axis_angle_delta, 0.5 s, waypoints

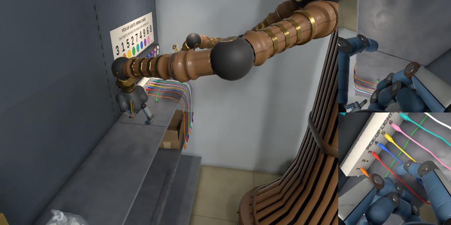R 785 -189 1105, 60 -14 -79, -79 9 -61, 0, tips 0 26 138, 20 -2 178, 0 -23 90, -19 -1 179. L 799 291 1097, 6 -38 -92, 39 86 -33, 0, tips 0 -29 137, 54 0 178, 0 24 85, -54 0 179. Base. Camera 398 1190 1641, 24 -84 -48, -97 -24 -5

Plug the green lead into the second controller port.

right position: -7.4 -2.1 3.5; rotation: -0.34 -0.56 -0.76 14.1; thumb: 0.0 0.1 -0.2; index: 0.0 0.0 0.0; middle: 0.0 0.0 0.2; ring: 0.0 0.0 0.1
left position: 0.8 -12.4 -1.0; rotation: 0.03 0.00 1.00 13.8; thumb: 0.0 -0.1 -0.3; index: 0.0 0.0 0.0; middle: 0.0 0.0 0.3; ring: 0.0 0.0 0.0
base: 0.0 0.0 0.0
